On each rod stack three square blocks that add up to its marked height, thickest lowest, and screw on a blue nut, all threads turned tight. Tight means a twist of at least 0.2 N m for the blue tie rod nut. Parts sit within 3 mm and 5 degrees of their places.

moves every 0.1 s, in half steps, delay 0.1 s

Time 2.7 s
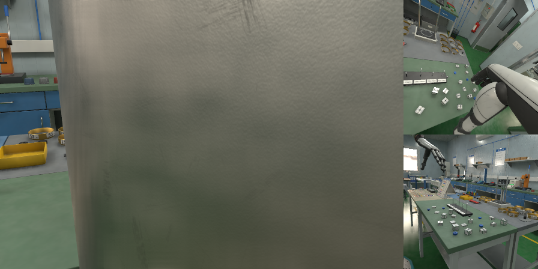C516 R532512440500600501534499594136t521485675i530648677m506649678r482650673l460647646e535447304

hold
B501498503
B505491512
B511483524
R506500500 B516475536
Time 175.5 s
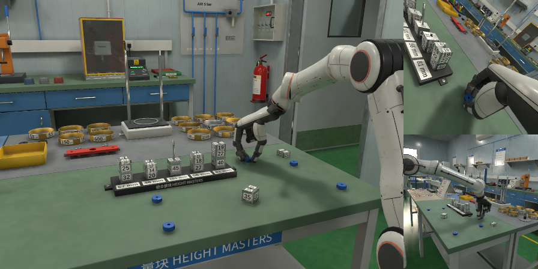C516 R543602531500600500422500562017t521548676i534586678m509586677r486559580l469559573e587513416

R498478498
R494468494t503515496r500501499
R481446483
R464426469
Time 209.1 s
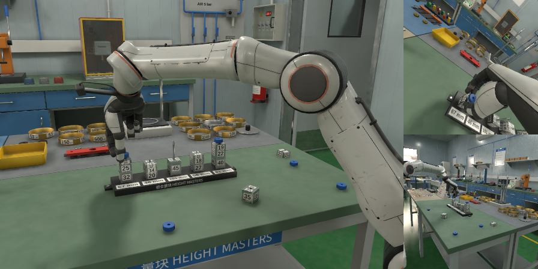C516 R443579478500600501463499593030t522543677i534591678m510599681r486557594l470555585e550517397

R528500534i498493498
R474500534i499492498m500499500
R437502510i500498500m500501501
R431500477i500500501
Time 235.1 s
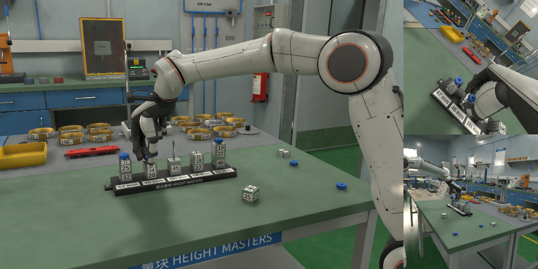C516 R463584486499600501444499583031t522543676i535595679m510595680r486558591l470555581e565509395

R533500536m499492497
R482500533i497490498m500499499l500501502
R443502508m500501500
R432500473i499500500m500502501r500500501
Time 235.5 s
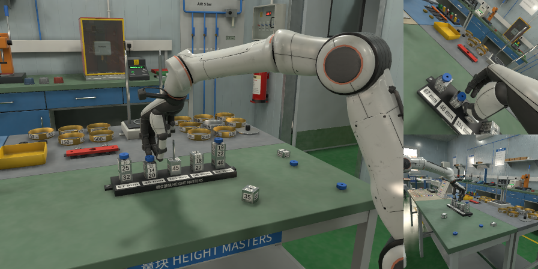C516 R464584492500600500445500583025t522543676i533590678m509589677r486557592l469556583e564510398

R454496447i501501500
R486496437t509509499m500501500
R526496468t503504500
R547496509t500501500l501500501
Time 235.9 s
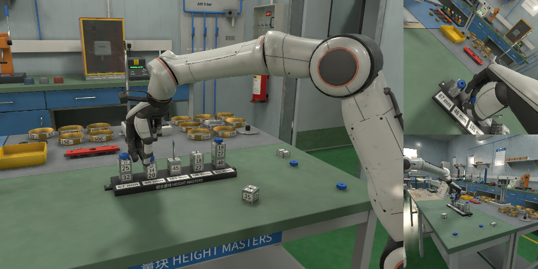C516 R458584482500600501445499583029t522543676i534590678m509595679r486557593l469556584e563510395

R564500537t499500500
R569500543m499490497
R533500538m500492498
R484500533i497490498m500499500
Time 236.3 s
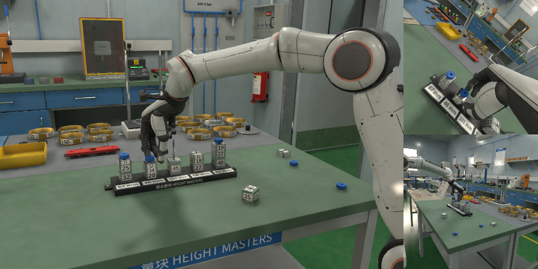C516 R468584490499600500445499583027t522543676i535592678m509589677r486557593l470556585e566509396

R443500506
R432500473i499500500m500502501r500500501
R454496447i500501500
R486498439t509509499
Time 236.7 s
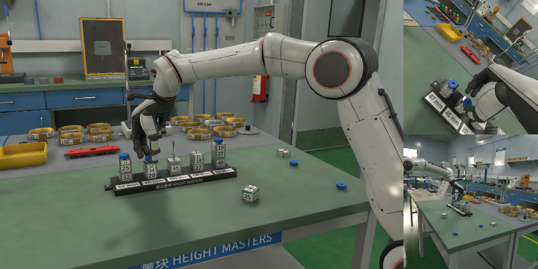C516 R457585488500600499445501583033t517535677i533589678m509590678r486557594l470556585e560512399

R526496470t503504500
R549496510t500501500
R564498537t499500500
R567500541m499490497
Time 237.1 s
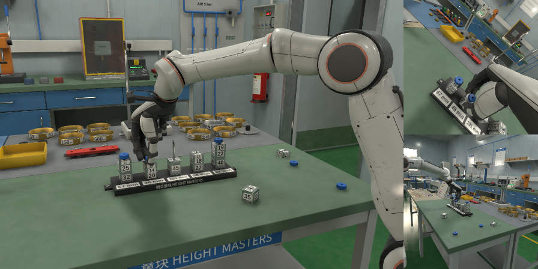C516 R463584486499600501444499583031t522543677i535596679m509595679r486557594l470556585e565509395

R533500538i499495499m499493497
R483500535i499490498m500499499
R443500508i500496500m500501500
R432500471i500499500
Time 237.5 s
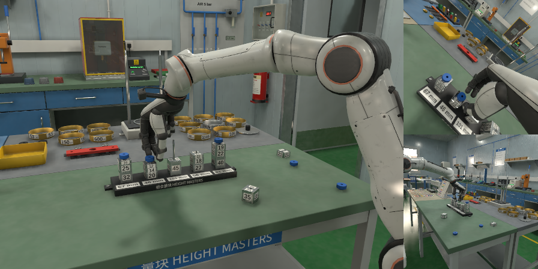C516 R464584492500600500445500583026t521543677i534590677m509589677r486557594l470556585e564510398

R454496445t504502500i500501501m500501501
R488498439t509509499
R528496470i500501500
R549496510t500501500
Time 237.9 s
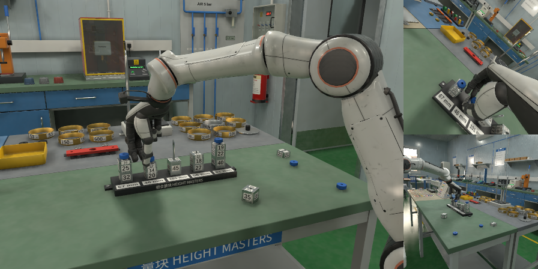C516 R458584482500600501445499583029t522542676i534590678m510595679r486557594l470556585e563510395

R564500537m499495498
R567500541m499489497
R533500538m499492497
R483502535i498490498m500499500
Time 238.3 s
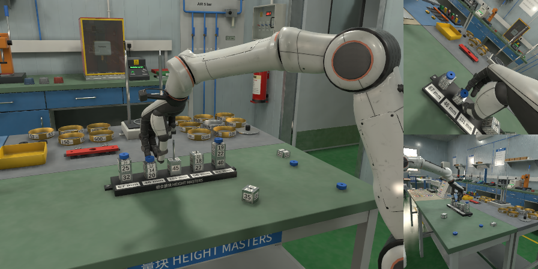C516 R468584490499600500445499583027t521542677i534593678m509589677r486557594l470556585e567509396

R443500508
R432500471i500499500m500502501
R454496445i500501500
R486496439t509509499m500501500
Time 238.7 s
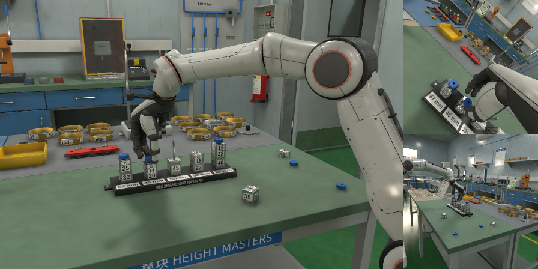C516 R456585486500600500445500583029t519539677i534590678m509590678r486557594l470556585e560512398

R528496470
R549498510t501501500
R564500537t499500500
R567500541m499490497
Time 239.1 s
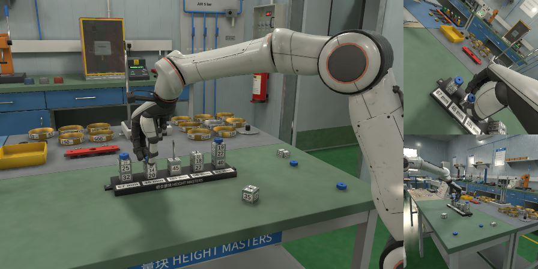C516 R463584486499600501444499583031t522543677i535595679m509595679r486557594l470556585e565509395

R533500538m500492498
R483500535i498490499m500499500
R443500508
R432498471i500499500
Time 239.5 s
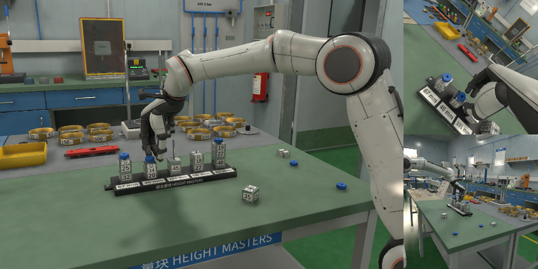C516 R462585492500600500445500583028t517540677i533589678m509590678r486557594l470556585e562512399

R454496445t504502500i500501500m500501500
R486498437t510509499
R526496470
R549496512t500501500
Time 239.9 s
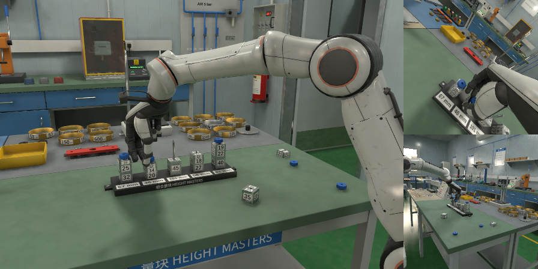C516 R457585482500600500445500583028t522542677i534590678m509592678r486557594l470556585e561511396

R564500537
R569500541t499499500m499490497
R552500528m499492498
R527498512i498490498m500499500
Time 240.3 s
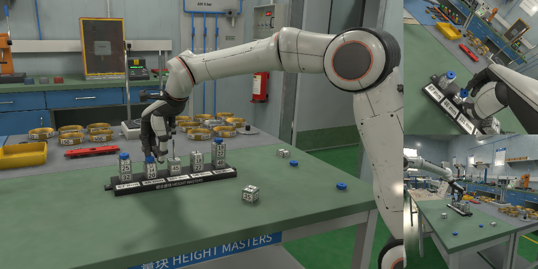C516 R469584489499600500445499583028t522542677i534593679m509589677r486557594l470556585e568508395

Ri499494498
R502498500
Rm500501500
hold
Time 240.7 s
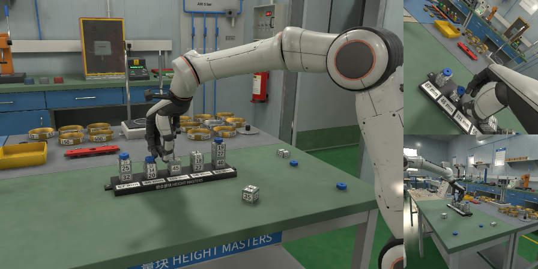C516 R470584490500600500445500583026t521542676i533588677m509590678r486557594l470556585e568508395

R494498504i500501500
R471498516i501502501
R449498516i501503501
R437498487
R443498458
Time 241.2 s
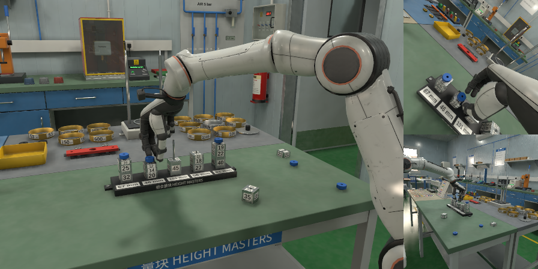C516 R462585492500600500445501583030t518539677i534590678m509590678r486557594l470556585e561512399

R470498440t507507500
R508496450t505509499
R541494487t501502500
R556496524
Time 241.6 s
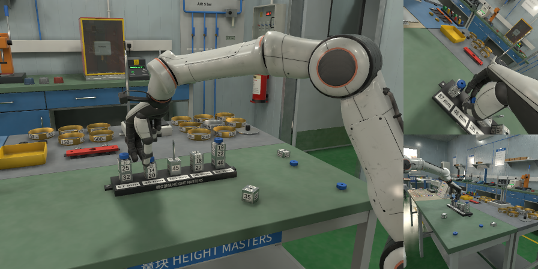C516 R458584482500600501444499583028t522543677i534591678m509595679r486557594l470556585e563510395

R567500541t499499500m499492498
R553500540m499490497
R509500537i498491498
R462500523i498492498m500501500
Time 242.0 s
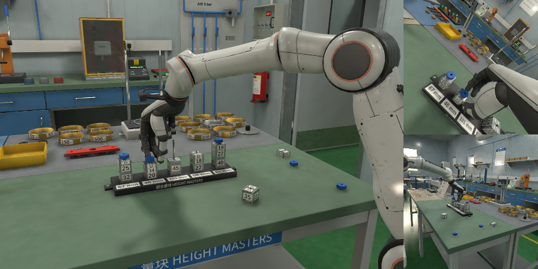C516 R468584490499600500445500583027t521543677i534593678m509589677r486557594l470556585e565510397

R437500489i499499500m500502501
R441498458
R468498440t508506499
R508498450t507508499
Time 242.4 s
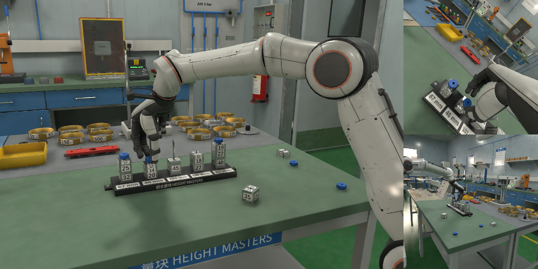C516 R456585486500600500445500583030t519539677i533590678m509591678r486557594l470556585e560512397

R541496489t501502500
R556496524t499500500
R567500541m499492497
R553498540m499490497
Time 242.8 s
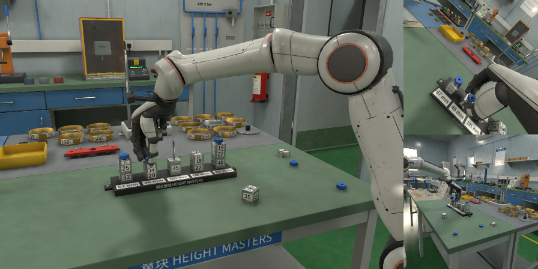C516 R463584486499600501444499583031t522543676i534595679m509595679r486557594l470556585e566509395

R509500537i499491498m500496499
R460500521i499493498m501500500
R435500489i500499500
R441498460i500501500m500502500
